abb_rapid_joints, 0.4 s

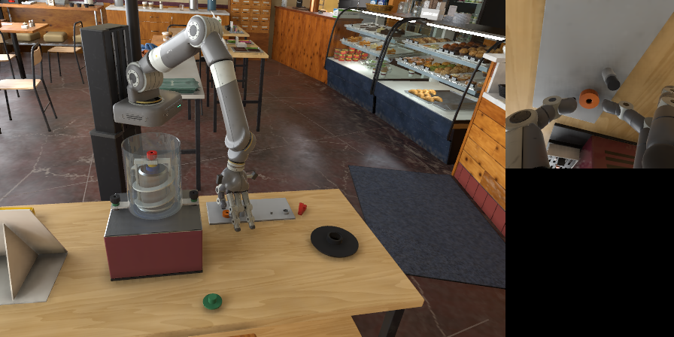R joints 21 52 -13 97 -8 39 5, 518 -321 25, -10 -12 -99, 69 -72 2, 39, tips 0 -33 158, 30 122 160, 0 30 160, -30 124 157. Torso joints 773. Base. Camera 800 -1384 787, -16 87 -47, 97 21 6
MoveAbsJ [20.8,51.8,-12.8,97.5,-7.7,38.6,5.4], vmax, fine, tool0;
g_MoveTo 39.1;
Set_thumb [0.0,-32.7,158.1];
Set_index [30.3,121.9,159.6];
Set_middle [0.0,29.7,160.2];
Set_ring [-30.3,124.4,157.3];
Set_torso [773.2];
Set_base [0.0,0.0,0.0];

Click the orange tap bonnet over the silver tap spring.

MoveAbsJ [20.8,52.2,-12.7,97.4,-7.5,38.0,5.6], vmax, fine, tool0;
g_MoveTo 39.9;
Set_thumb [0.0,-32.9,158.2];
Set_index [30.3,125.5,156.8];
Set_middle [0.0,30.5,160.5];
Set_ring [-30.3,125.2,157.2];
Set_base [-0.1,0.0,0.0];
